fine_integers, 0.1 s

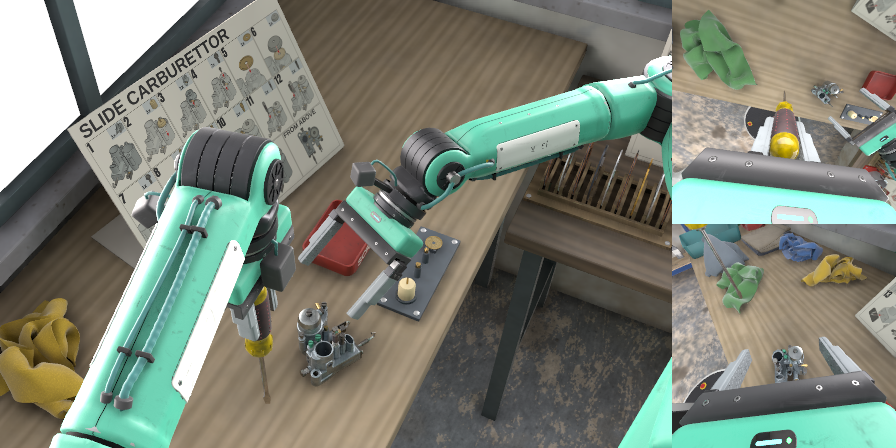R 555 -89 154, 22 76 -61, 96 -27 0, 100. L 515 89 322, -4 -1 -100, 24 -97 0, 31. Base. Camera 139 433 1053, 40 -51 -76, -79 -61 -1
55544,-8871,15405,-19292,-14624,-9588,9995,51466,8878,32217,31153,3752,-623,3073,0,0,0

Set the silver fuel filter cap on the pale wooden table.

55978,-8325,15447,-20254,-15656,-8192,9995,49832,13914,32835,31194,3758,-683,0,-11,16,1
